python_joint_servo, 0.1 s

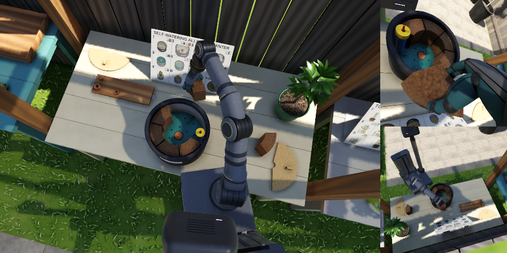R joints 14 46 37 53 -5 93 -104, 536 69 329, 13 -24 -96, -46 85 -28, 52, tips 12 8 105, 19 73 106, 5 73 105. Torso joints 577. Base. Camera 36 161 1395, 28 -4 -96, -14 -99 0
arm.servo_j([0.251, 0.799, 0.640, 0.926, -0.089, 1.619, -1.818])
arm.gripper.move(0.052)
arm.move_thumb(0.012, 0.008, 0.105)
arm.move_index(0.019, 0.073, 0.106)
arm.move_middle(0.005, 0.073, 0.105)
torso.move(0.577)
base.move(0.000, 0.000, 0.000)

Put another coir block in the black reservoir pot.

arm.servo_j([0.197, 0.785, 0.688, 0.915, -0.136, 1.728, -2.008])
arm.gripper.move(0.037)
arm.move_thumb(0.014, 0.041, 0.097)
arm.move_index(0.018, 0.055, 0.104)
arm.move_middle(0.004, 0.054, 0.101)
